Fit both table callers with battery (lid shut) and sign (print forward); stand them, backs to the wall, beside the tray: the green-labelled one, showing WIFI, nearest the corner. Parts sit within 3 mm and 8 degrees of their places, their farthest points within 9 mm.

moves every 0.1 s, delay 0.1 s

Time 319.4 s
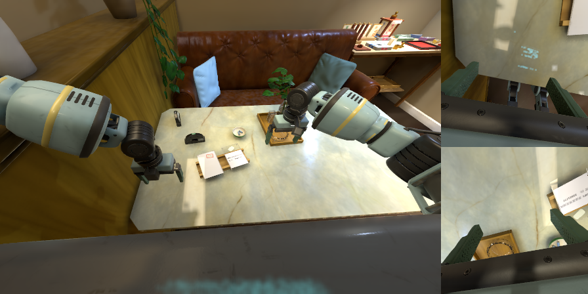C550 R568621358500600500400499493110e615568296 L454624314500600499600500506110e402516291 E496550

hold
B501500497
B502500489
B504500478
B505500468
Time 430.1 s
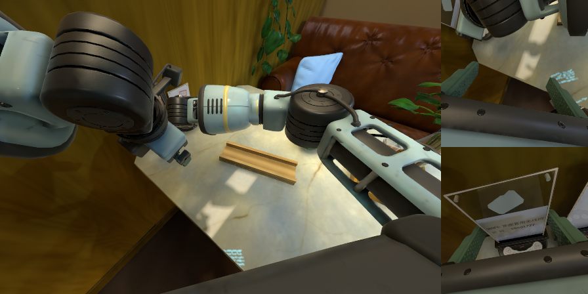C548 R441591364435554553563500578098e549546312 L473566310487589545578537450110e404522275 E488549

hold
hold
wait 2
R502500498
R505498495
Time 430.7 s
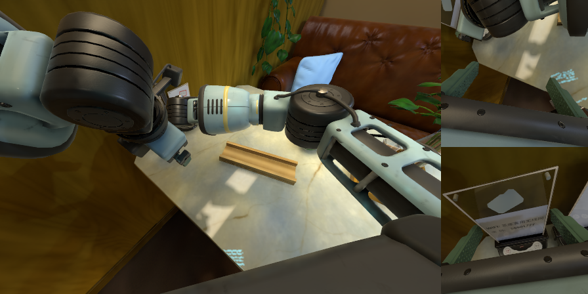C548 R441591364435554553563500578110e550546312 L473566310487589545578537450110e404522275 E488549

R512496491
R519493486
R528490485
R535487487
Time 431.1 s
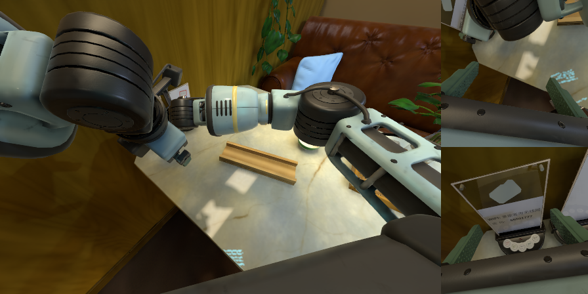C548 R448589359435554553563500578110e560545313 L473566310487589545578537450110e404522275 E488549

R540484491
R544483495
R540484497
R529489498
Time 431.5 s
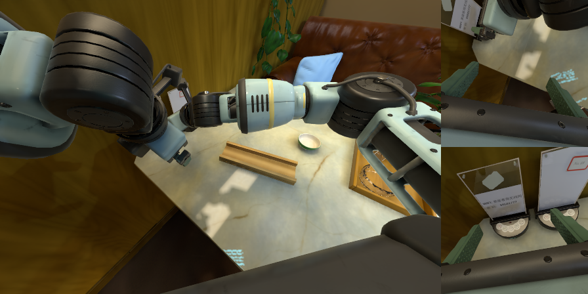C548 R465582356435554553563500578110e578540313 L473566310487589545578537450110e404522275 E488549

R516493499
hold
R501500500
hold
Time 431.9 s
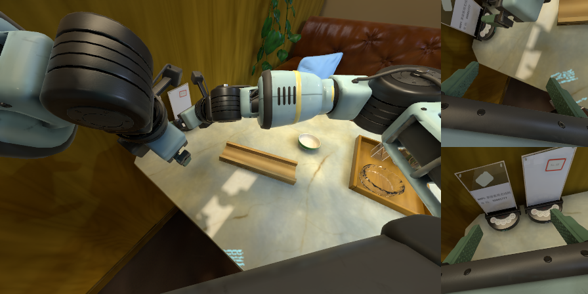C548 R471580355435554553563500578110e583538313 L473566310487589545578537450110e404522275 E488549

hold
hold
hold
hold
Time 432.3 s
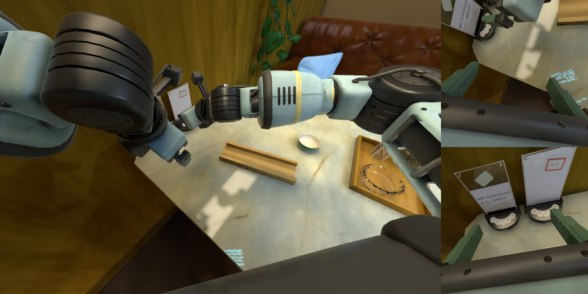C548 R471580355435554553563500578110e583538313 L473566310487589545578537450110e404522275 E488549

hold
hold
hold
hold
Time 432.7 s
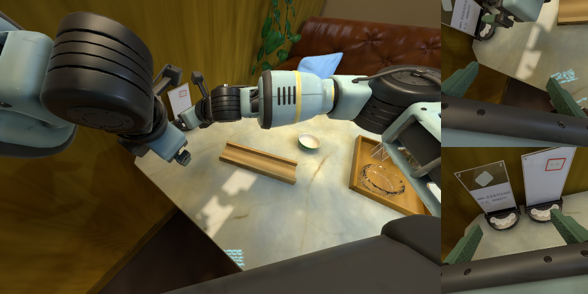C548 R471580355435554553563500578110e583538313 L473566310487589545578537450110e404522275 E488549

done
